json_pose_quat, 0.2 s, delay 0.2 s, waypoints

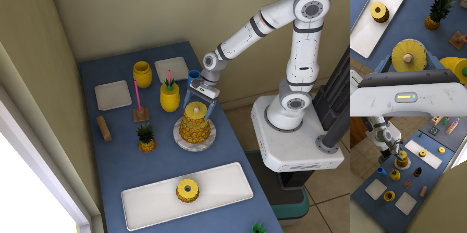R 444 1 168, 31 35 -88, 75 -66 0, 93. Camera 583 747 1162, -4 -59 -81, -100 7 0
{"arm": {"position": [0.444, 0.001, 0.168], "rotation": [0.100, -0.883, -0.401, -0.221], "gripper": 0.093}}

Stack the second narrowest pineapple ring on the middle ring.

{"arm": {"position": [0.443, 0.001, 0.136], "rotation": [0.099, -0.883, -0.401, -0.222], "gripper": 0.088}}
